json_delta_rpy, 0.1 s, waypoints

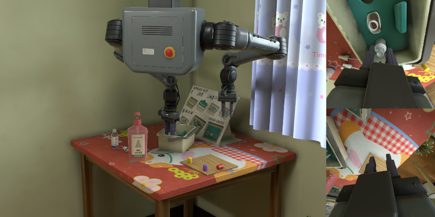R 440 -180 212, 0 0 -100, 15 -99 0, 29. L 380 115 94, 0 0 -100, -43 -90 0, 32. Base. Camera -1818 -705 815, 90 35 -24, 37 -93 0

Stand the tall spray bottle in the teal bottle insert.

{"right": {"position": {"x": 1.3, "y": 0.7, "z": -0.6}, "rotation": {"roll": 0.3, "pitch": -0.2, "yaw": 0.0}}, "left": {"position": {"x": -0.4, "y": 0.9, "z": 18.1}, "rotation": {"roll": -0.1, "pitch": 0.4, "yaw": 0.0}}, "base": {"forward": -0.4, "left": 0.5, "turn_left": 0.0}}
